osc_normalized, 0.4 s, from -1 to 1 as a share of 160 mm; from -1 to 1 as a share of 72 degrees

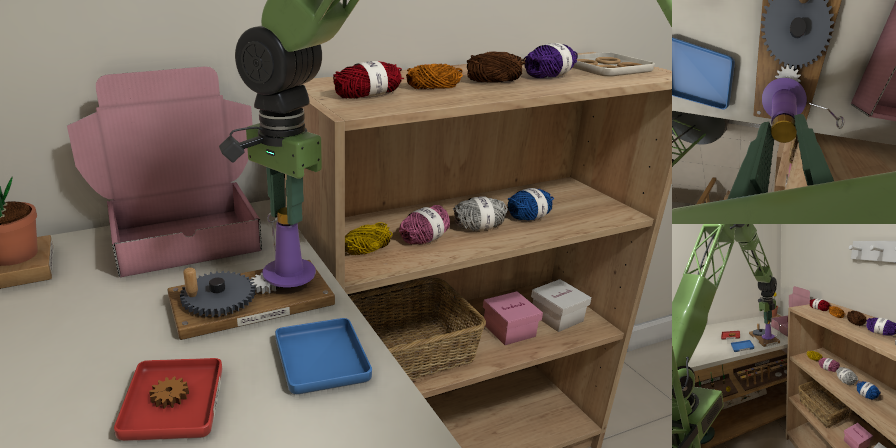R 766 -159 133, 0 0 -100, 92 -39 0, 27. Base. Camera 408 573 531, 32 -84 -45, -94 -35 -1

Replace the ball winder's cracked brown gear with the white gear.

[0.000, 0.000, 0.000, -0.001, -0.001, -0.487, 1.00, 0.000, 0.000, 0.000]
